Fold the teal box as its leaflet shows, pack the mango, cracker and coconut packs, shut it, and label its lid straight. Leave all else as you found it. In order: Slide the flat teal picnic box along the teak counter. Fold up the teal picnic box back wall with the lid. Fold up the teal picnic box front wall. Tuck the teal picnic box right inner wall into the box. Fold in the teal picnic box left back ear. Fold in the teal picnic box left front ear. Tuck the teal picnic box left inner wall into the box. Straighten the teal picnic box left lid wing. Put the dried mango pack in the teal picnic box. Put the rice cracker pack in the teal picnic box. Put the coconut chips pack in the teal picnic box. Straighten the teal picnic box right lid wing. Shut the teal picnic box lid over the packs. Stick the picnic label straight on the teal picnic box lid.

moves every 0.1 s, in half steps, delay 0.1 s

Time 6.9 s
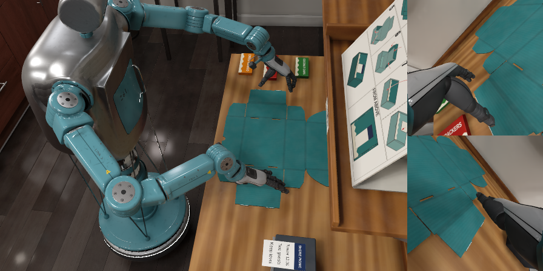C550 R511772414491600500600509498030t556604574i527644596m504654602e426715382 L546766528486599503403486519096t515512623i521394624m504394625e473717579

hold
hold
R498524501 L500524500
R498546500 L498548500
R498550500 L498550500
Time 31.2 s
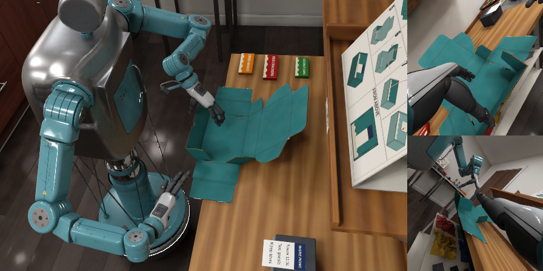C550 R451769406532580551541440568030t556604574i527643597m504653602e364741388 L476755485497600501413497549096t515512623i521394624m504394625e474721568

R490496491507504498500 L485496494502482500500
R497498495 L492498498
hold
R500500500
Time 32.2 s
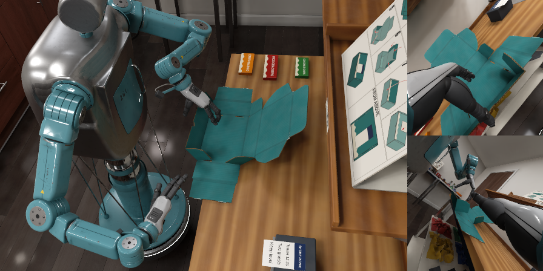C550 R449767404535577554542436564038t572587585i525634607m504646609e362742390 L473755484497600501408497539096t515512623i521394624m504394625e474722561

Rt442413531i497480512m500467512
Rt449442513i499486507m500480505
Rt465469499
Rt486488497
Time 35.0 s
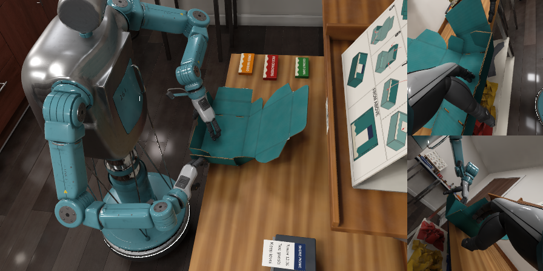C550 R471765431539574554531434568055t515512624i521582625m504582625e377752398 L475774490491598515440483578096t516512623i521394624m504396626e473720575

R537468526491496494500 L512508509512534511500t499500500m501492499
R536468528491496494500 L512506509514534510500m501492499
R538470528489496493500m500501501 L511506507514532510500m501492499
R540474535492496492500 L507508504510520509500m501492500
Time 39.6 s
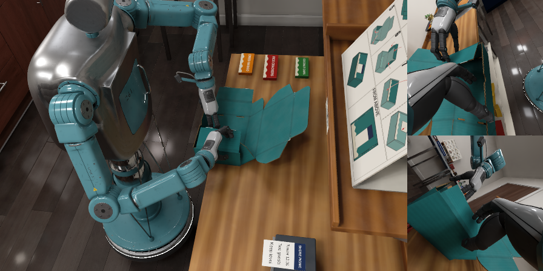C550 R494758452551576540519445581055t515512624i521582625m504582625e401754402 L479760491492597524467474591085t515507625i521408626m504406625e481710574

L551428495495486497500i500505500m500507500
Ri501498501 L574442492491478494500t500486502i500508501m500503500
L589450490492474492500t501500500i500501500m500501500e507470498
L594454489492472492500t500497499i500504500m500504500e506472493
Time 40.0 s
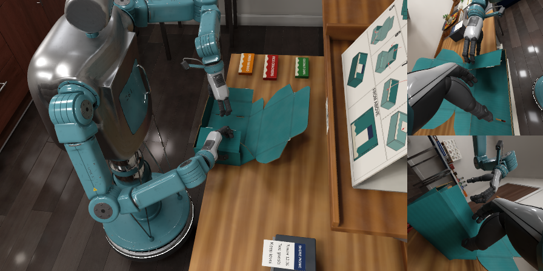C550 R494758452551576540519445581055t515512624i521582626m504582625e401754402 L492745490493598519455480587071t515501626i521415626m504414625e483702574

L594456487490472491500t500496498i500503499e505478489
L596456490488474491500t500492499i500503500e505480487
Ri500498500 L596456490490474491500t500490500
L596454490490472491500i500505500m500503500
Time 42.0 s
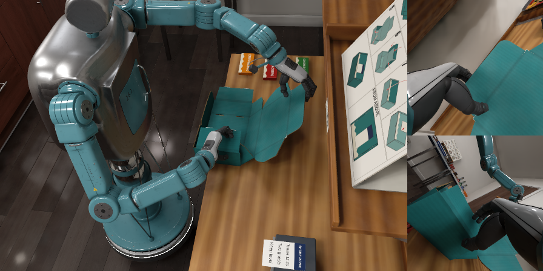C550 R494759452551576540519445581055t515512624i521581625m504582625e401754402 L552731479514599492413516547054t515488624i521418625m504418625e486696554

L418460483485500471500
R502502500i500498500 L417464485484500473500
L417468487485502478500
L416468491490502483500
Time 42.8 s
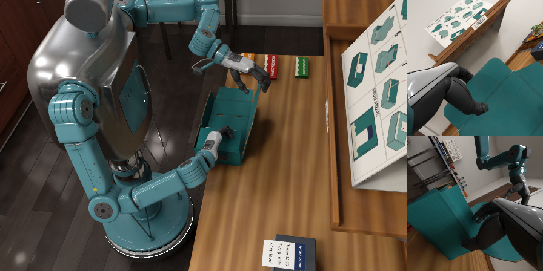C550 R494759452551576540519445581055t515512624i521581625m504582625e401754402 L518716474541588477422547542054t515488624i521418625m504418625e485699568

L440494501e503496488
L446496503i500501500e502498486
Ri501499500 L448496501e502496486
L465498499
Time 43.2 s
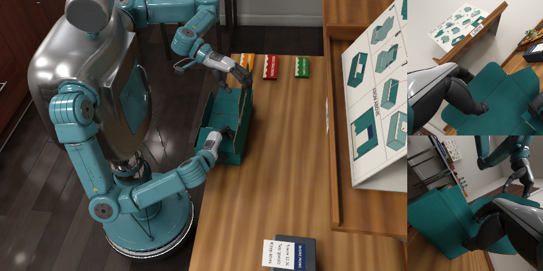C550 R494759452551576540519445581055t515512624i521581625m504582625e401754402 L504714475541588477422547542054t515488624i522419626m504418625e486698566

hold
L500500500i499500499
Ri500499501
hold
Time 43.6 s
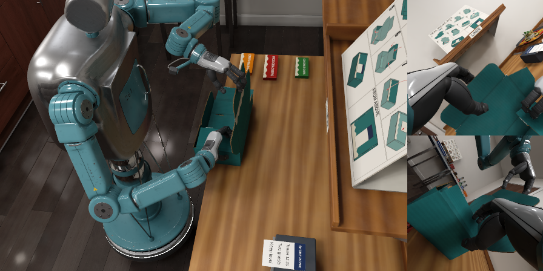C550 R494759452551576540519445581055t515512624i521581625m504582625e401754402 L501714474541588477422547542054t515488624i521419625m504418625e486698564

Rt500502500i500498500m500498500
R503510503496502499500t500505500i500495500m500495500 L500500500
R509522504490504499500m500495500
R511528505484504500500t500505500i500495500m500495500
R511528505477504500500t500504500i500495500m500495500 Li501500500
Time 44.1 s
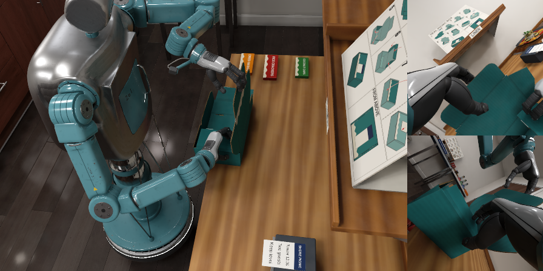C550 R495761453552577537520448583048t515515624i521580626m504578625e401754402 L501714475541588477422547542054t515488624i521419625m504418625e486697564

R509530504472502503500t500499500i500499500m500495500
R508532502468502504500m500495500
R508530502466502506500m500495500
R506528500466502506500t500508499i500494499m500498499
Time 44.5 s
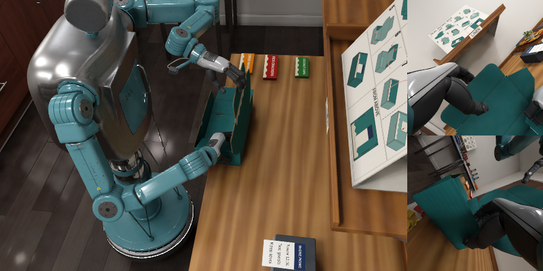C550 R497767453551583520522465591044t515516625i521578626m504573625e404753402 L501714475541588478422547542054t515488624i521419625m504418625e486697564

R505522497467500506500
R503518497469500507500i500495499m500498499
R503514497474500506500t500504500i500496500m500497500
R500512498478500505500t500504500i500496500
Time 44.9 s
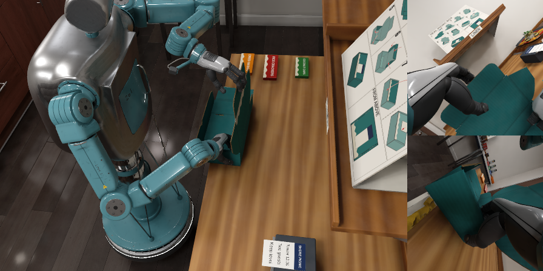C550 R497772452548588499523489597035t515523624i521574625m504571625e409751402 L501714475541588478422547542054t515488624i522418625m504418625e486697564

R499506496487500503500t500505500i500495500m500497500
R499504496t501507498i500494499m500496499
R500502494t501508498i500493499m500495499
R500500494500500500500t501508498i500493499m500495499
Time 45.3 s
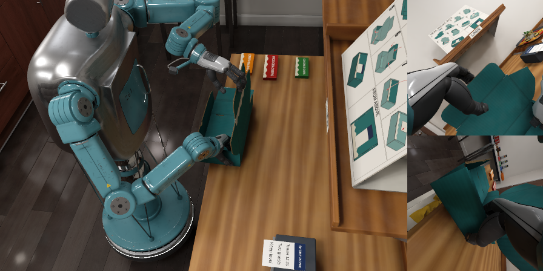C550 R497774451546588489523500597027t515527624i521570625m504568625e412751402 L501714474541588477422547542054t515488624i522418625m504418625e486697564

R499498496t500507499i500493499
R499498496t500508498i500493498m501496499
R499500496t501510498i499492498m501495499
Rt501511497i499492498m500494499
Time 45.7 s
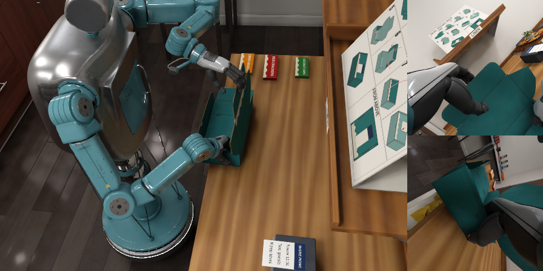C550 R497774450546588489523500597021t515529623i521567625m504565624e411750401 L501714474541588477422547542054t515488624i522418625m504418625e486697564

Rt501512497i499491498
R500500498t501514496i500491498m500494498
Rt501515496i500490498m500494498
Rt501517495i500489497m501493498 Li499500501
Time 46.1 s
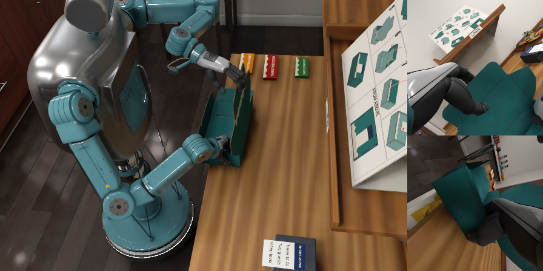C550 R497774449546588489523500597020t515530623i521566625m504564625e411750401 L501714475541588477422547542054t515488624i522418625m504418625e486697564

hold
R499500498t502519494i499487496m500492497
hold
Rt502520493i499487496m500491497
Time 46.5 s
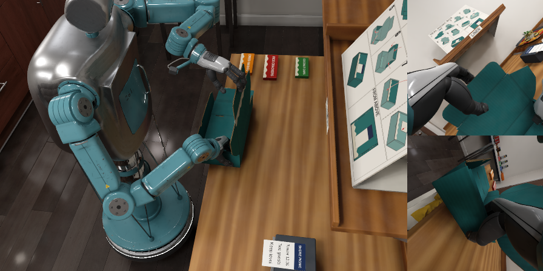C550 R497774449546588489523500597017t516531623i521564625m504562625e411750401 L501714474541588477422547542055t515488624i521418626m504418625e486697564

Rt502520493i500487496m501491497
Rt502521492i500487495m501491497
hold
Rt502520492i499488496m500491497
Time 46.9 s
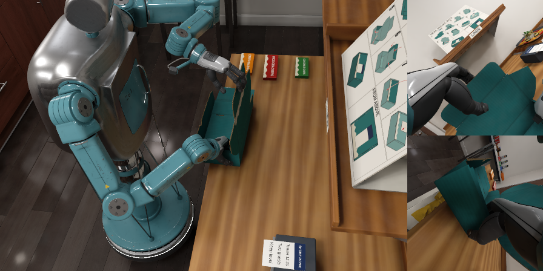C550 R497774449546588489523500597007t516537622i521559624m504559624e411750400 L501714474541588477422547542054t515488624i521418626m504418625e486697564

hold
hold
R500502500496500493500t502515494i500491497
R500504502489500485500t501514495
R498506501487500480500t501510497i500494498m500494498 Li501500499
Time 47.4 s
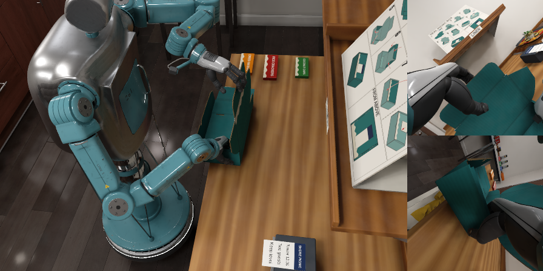C550 R497774449548587488523500597004t515538622i520557624m504557624e410750400 L501714474541588477422547542054t515488624i521418626m504418625e486697564

R498506501487498480500t501508498i500496499m500495498
R498508501487498480500i500497499e474512506
R498506501487498478500i500495499m501494498e471514509
R498506501489500479500t501511497 Li500501500
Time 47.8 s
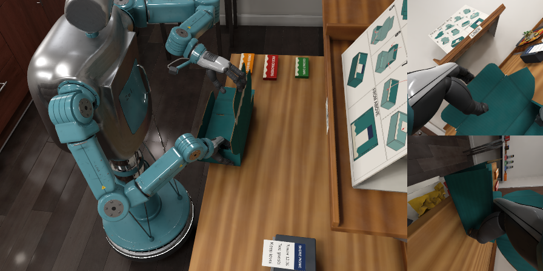C550 R497774449560578481523507597005t515537623i520558624m504557624e406752401 L501714474541588477422547542055t515488624i521418625m504418625e486698564

R498508500488500481500t501513496i500493498m501493498
R498508500491498487500t501515495m500493497
Rt501514495
Rt501515494i500492497m500492496
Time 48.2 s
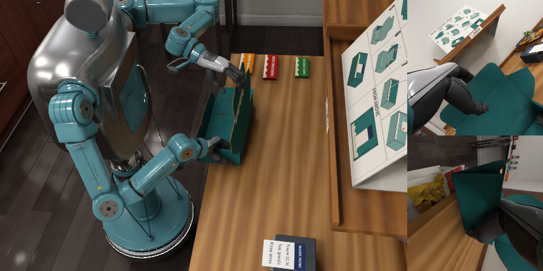C550 R497774449569568476524510597005t515537623i521557624m505556625e401754402 L501714475541588477422547542054t515488624i521418625m504418625e486697564

R500510498499500496500
hold
hold
R501512496496498491500
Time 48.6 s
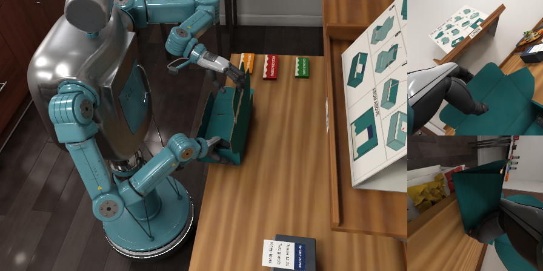C550 R497774449570568476523511597004t515537623i521557624m504556625e401754402 L501714475541588477422547542054t515488624i521419625m504418625e486698564

R500514498495498486500
R499516496494498482500
R499518496494498482500t501515495i499491497m500494497
hold
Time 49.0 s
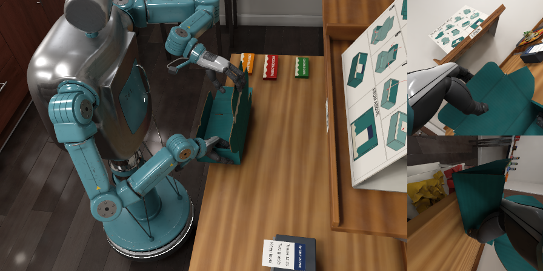C550 R497773450573563475523511597005t516537623i521557624m504556625e399754402 L501714475541588477422547542054t515488624i521419625m504418625e486698564

hold
hold
hold
R501516494t501509497i500495498m501497499 L513500507
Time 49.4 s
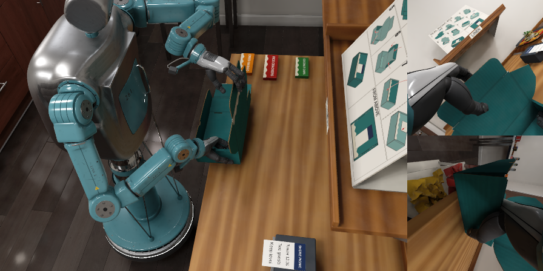C550 R497773450575561475523511597005t516537623i521557624m504555625e398755402 L501714475541588477422547542054t515488624i521419625m504418625e486698564

R501512496498500493500t500502500i500499500m500499500 L523498516
R502508499499500496500t500499500i500501500m500501500 L528498520
R500506498t500499500i500501500m500502500 L528498520
R500500498499500496500t500498500i500502500m500502500 L527498522
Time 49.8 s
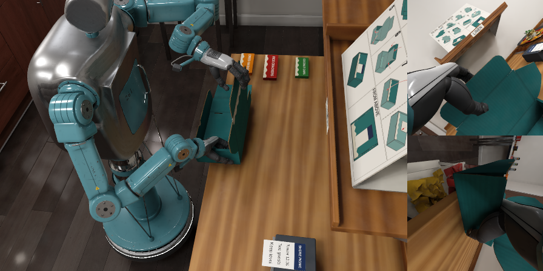C550 R497773450574562475523511597007t516535624i521557624m504556625e398755402 L505714478541588477422547542054t515488624i521419625m504418625e485698568

R496496501500500498500t500498500i500503500m500503500 L526498527
R480484507t500492500i500509500m500510500 L524498550501508502500
R464470511t499486500i500513501m500514500 L524500574505516505500e468490599
R466460512504500507500t499489500i500510501 L525500587505520505500e455484610
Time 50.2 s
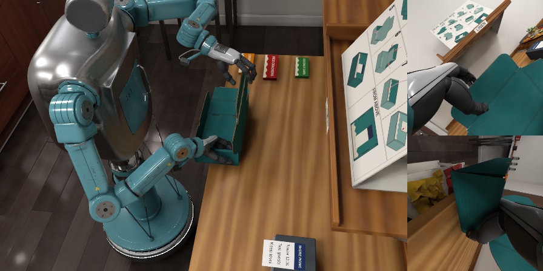C550 R496772450574562475524511597012t516533624i521560624m504559625e397755402 L510713482541589477422546543054t515488624i521419625m504418625e483698578

R478458507512500519500t500494500 L525500589504522507500
R490456499516500527500 L525504587504522507500
R494456499515502529500i500501500 L526512583506522508500
R496456501515502531500 L524528574506524508500
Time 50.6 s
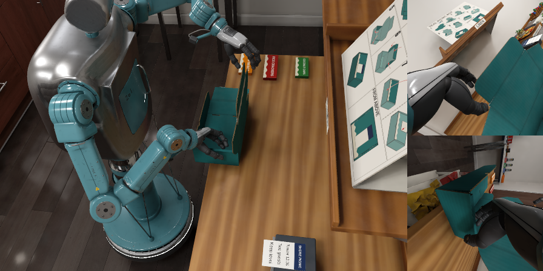C550 R489763452567572480522507597036t515521624i521571625m504572625e401753401 L515714503532591475429540557054t515488624i521419625m504418625e472695601

R497462505517502531500 L525542564506524508500
R499472512515504531500 L527558555507526506500
R500480523512504532500e557494527 L526570550509526506500
R504490532512506534500 L525574548509526506500
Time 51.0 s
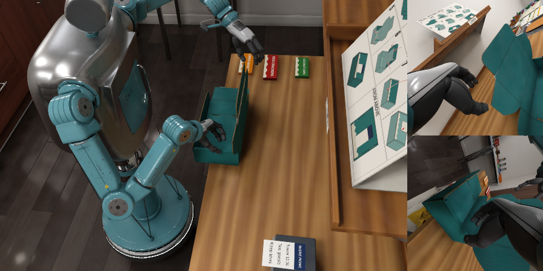C550 R487755454548587488524501597036t515521624i521572625m504572625e413750401 L520722518522594474439534572054t515488624i521419625m504418625e462695611

R507498539510506534500 L524576543507526504500
R508502541510506532500 L519580532503522503500
R507506543509506531500 L510584517502520500500
R509520544507506529500 L505588503499516498500
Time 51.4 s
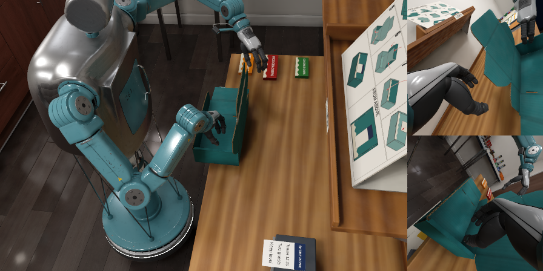C550 R488754462525597494528499596036t515521624i521572625m504572625e424749409 L525739527514596475451528583054t515488624i521419625m504418625e460699613

R511538544508504525500 L501590494495514497500e503538486
R515562545507502520500e508506527 L499590489495514497500
R516576543504502516500e504504516 L499586489495512497500
R513562530504502509500e501504511 L500566494495508497500
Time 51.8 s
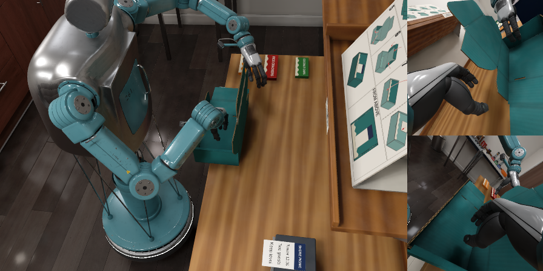C550 R489763472505600498531500595036t515521624i521572625m504572625e429749417 L526758526512595471462531587054t515488624i521419625m504418625e461707609

R510538519503500505500 L499542496497506497500
R504518509 L499518498
L500506500
R500502500
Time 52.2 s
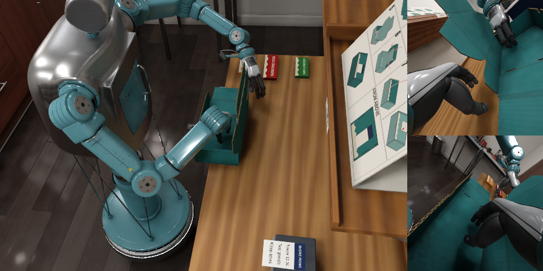C550 R491772476500600500531500595036t515521624i521572625m504572625e430749419 L525768525512594468466534588054t515488624i521419625m504418625e461714607

hold
R498502500 L498500500
R495514505500496500500e498500493 L487504501498504500500
R491528510500494500500e493502494 L477510502496508499500
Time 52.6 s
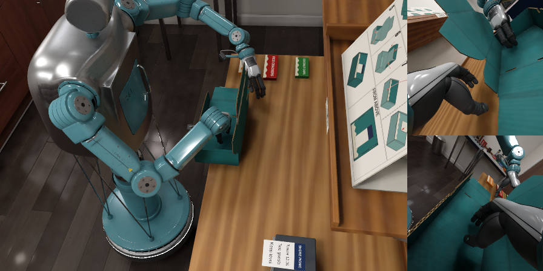C550 R491773477500600500531500595036t515521624i521572625m504572625e430749419 L525768525512594468467534588054t515488624i521419625m504418625e461714607

R492530508 L470512503496510499500
R497526503 L466510504496512499500
R498520500 L450508508498518500500
L441506512498526500500
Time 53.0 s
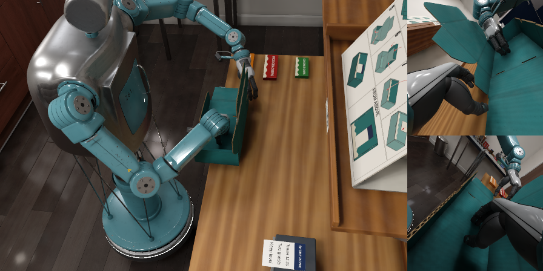C550 R490776478501600500528499596036t515520624i521571625m504572625e429750418 L518770525510593464475537589054t515488624i521419625m504418625e458716609

L443504504500530502500
Rt500502501i500502501 L452500488500532502500
L463500474500534500500
Ri500503501 L474500466500534498500i500499501
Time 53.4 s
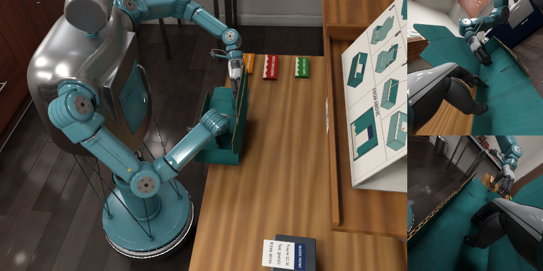C550 R490776478501600500528500596036t515520624i521571625m504572625e429750418 L506771525502593462495538593054t515488624i521419625m504418625e455717611

L481500454499528489500e525508474
Rt500502500 L486502441499520481500
Ri500504500 L496502435496508474500
L508500438495498472500
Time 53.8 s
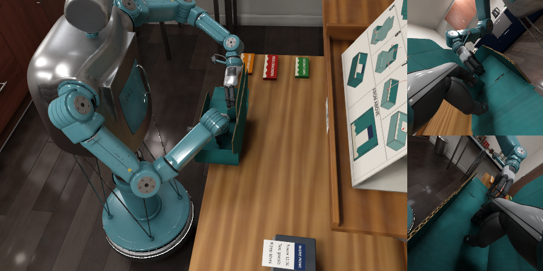C550 R490776478501600500528500596036t515521625i521571625m504572625e429750418 L502771514505592461516537591054t515488624i521418626m504419625e459720605

L517502451495494478500m500499501
Rt500502500 L520500464497496489500i500501499
L515500481499498496500
hold
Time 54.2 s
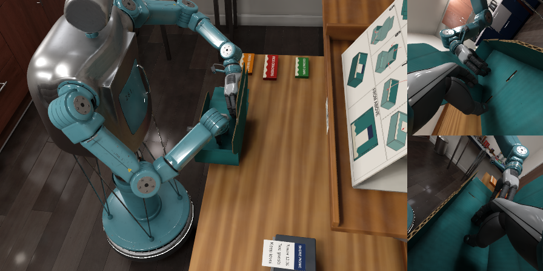C550 R490776478501600499528500596036t515521624i521572625m504572625e429750418 L505771504518589459518538591054t515488624i521419625m504419626e462723601

Ri500504501
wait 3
L504502501m499499499
Ri500504501
L504502499
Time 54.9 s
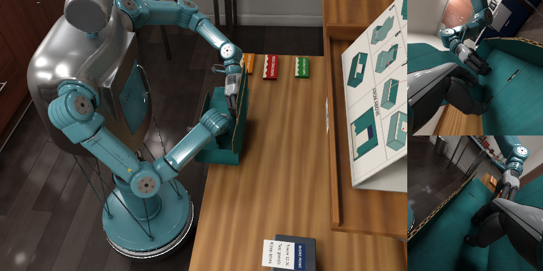C550 R490776478501600500528500596036t515521624i521572625m504572625e429750418 L505771504518589459518538591054t515488624i521419625m504418626e462723600

hold
hold
hold
Ri500505501 L499500545503502513500
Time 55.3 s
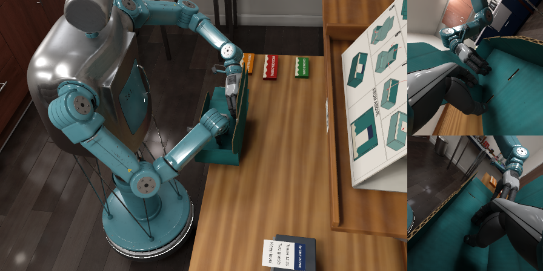C550 R490776478501600500528500596036t515521624i521572625m504572625e429750418 L506771504518589459518538591054t515488624i521419625m504418625e462723600

Rt500503500 L495496590506504526500
L493494608511502530500m501501501e481466543
L488492604514500526500e481458543
L473492598516492519500
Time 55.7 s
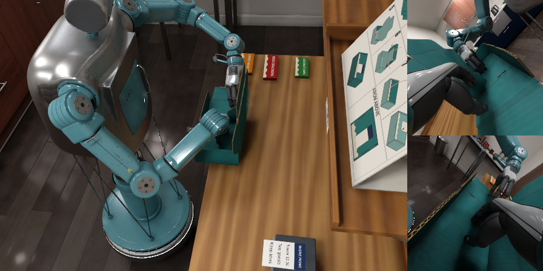C550 R490776478501600500528500596036t515521625i521572625m504572625e429750418 L504770519504593463514536592054t515488624i521419625m504418625e459719606

L452494591516484510500
L433498576515478504500
L423498559514476502500
L409500539512476501500
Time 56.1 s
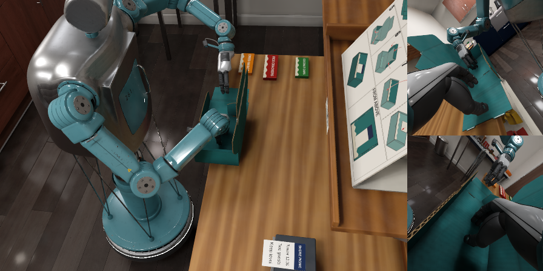C550 R490776478501600500528500596036t515521625i521572625m504572625e429750418 L494769539500597474501526597054t515488624i521419625m504418626e447708620

L404502519510478502500
Ri501506501 L419502494508480502500
L445502473504484501500
L487502455
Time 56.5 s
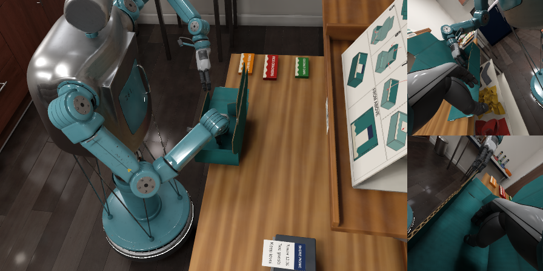C550 R490776478501600500528500596036t515521625i521572625m504572625e429750418 L475769544503598482484518597054t515488624i521419625m505418626e434696628

L528502447498502501500
L560504458494514500500
L573506471490524499500
Ri500506500 L570506470486530498500m499499499
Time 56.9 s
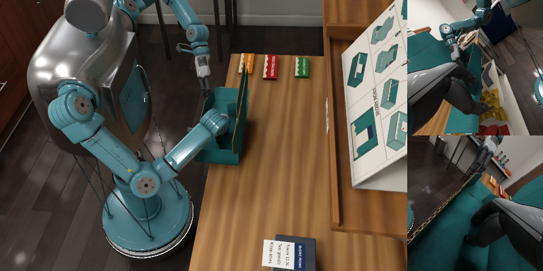C550 R490776478501600500529500596036t515521625i521572626m504572625e429750418 L476769535503598481483519597054t515488624i521419625m505419626e440703624

L558506461484532500500e555548454
Rt500502499 L543506447482530499500
L527506437482526499500m499498500
Ri500504501 L500506430487520501500
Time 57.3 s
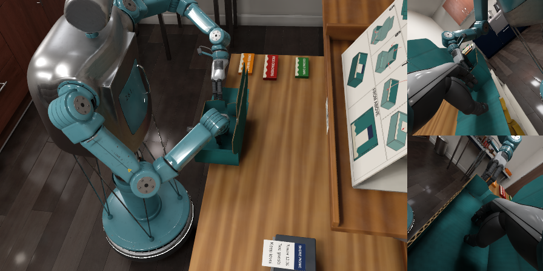C550 R490776478501600500528500596037t515521624i521574625m504572625e429750418 L490770525497595469508531595053t515488624i521419625m504419625e452714615

Rt500502500i500503501 L479504429494514500500
Rt500505500i500499500m500499500 L465502443498508501500
Rt501510499i500495500m500497500 L464500464i500499500m501500500
Rt501512498i500494499m500496499 L477500484i500498500
